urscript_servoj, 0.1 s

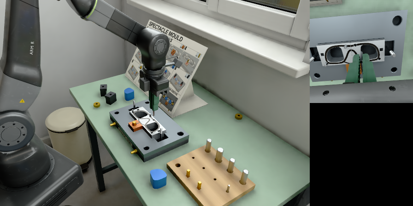R joints 22 29 97 0 54 3, 434 -219 111, 0 -1 -100, -41 -91 1, 5. Torso joints 355. Camera -166 -630 611, 69 47 -56, 56 -83 0
servoj([0.3753, 0.5086, 1.6926, -0.0064, 0.9384, 0.0503])
rq_move(244)
set_torso([0.355])

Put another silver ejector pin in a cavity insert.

servoj([0.3482, 0.5365, 1.7150, 0.0005, 0.8878, 0.0729])
rq_move(255)
